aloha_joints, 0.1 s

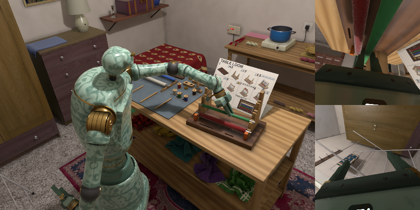R joints 4 35 -111 50 -79 104 -146, -229 -271 668, -80 45 40, -14 51 -85, 110. L joints 100 26 -93 64 100 -59 25, 739 132 905, 49 -30 -82, 52 85 0, 17. Torso joints 228. Base. Camera 496 -1043 1767, -13 82 -56, 99 11 -7
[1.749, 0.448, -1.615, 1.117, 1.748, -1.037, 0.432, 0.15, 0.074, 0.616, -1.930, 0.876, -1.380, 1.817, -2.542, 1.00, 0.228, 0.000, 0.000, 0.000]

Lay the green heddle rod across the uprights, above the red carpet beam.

[1.741, 0.448, -1.614, 1.114, 1.741, -1.029, 0.426, 0.00, 0.074, 0.616, -1.930, 0.876, -1.380, 1.817, -2.542, 1.00, 0.228, 0.000, 0.000, 0.000]
